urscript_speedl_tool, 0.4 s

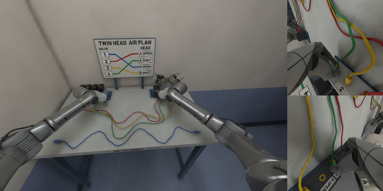R 167 581 716, 19 53 83, -90 42 -7, 5, tips 16 36 134, 17 65 137, 7 49 68, -11 47 60. L -331 582 678, -31 53 79, -90 -42 -7, 5, tips 16 -36 135, 17 -65 137, 7 -49 68, -11 -47 60. Base. Camera 1481, 0 64 77, 100 0 0

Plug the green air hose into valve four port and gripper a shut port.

speedl(in_tool([0.000, 0.000, 0.000, 0.00, 0.00, 0.00]), a=5) # right
rq_move(224) # right
set_thumb([-0.003, -0.018, -0.001]) # right
set_index([-0.003, 0.020, -0.003]) # right
set_middle([0.000, -0.005, 0.010]) # right
set_ring([0.000, -0.004, 0.011]) # right
speedl(in_tool([0.000, 0.000, 0.002, 0.00, 0.00, 0.00]), a=5) # left
rq_move(221) # left
set_thumb([-0.004, 0.021, 0.000]) # left
set_index([-0.003, -0.021, -0.002]) # left
set_middle([0.000, 0.005, 0.012]) # left
set_ring([0.000, 0.005, 0.012]) # left
set_base([0.000, 0.000, 0.000])
